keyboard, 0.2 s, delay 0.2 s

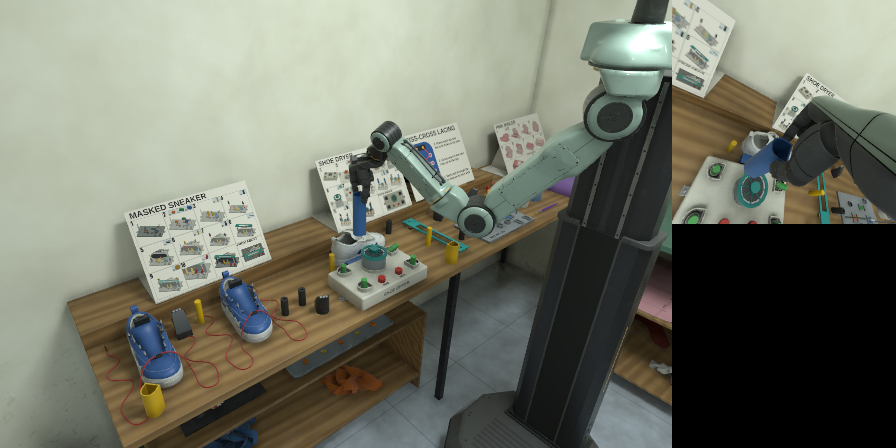R 73 617 1353, 1 100 0, -40 0 92, 20, tips 19 28 149, 20 80 150, 8 54 76, -13 51 67. Base. Camera 952, -1 47 88, 100 1 0

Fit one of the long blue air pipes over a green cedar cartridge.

> a16 f31 s13 q5 x15
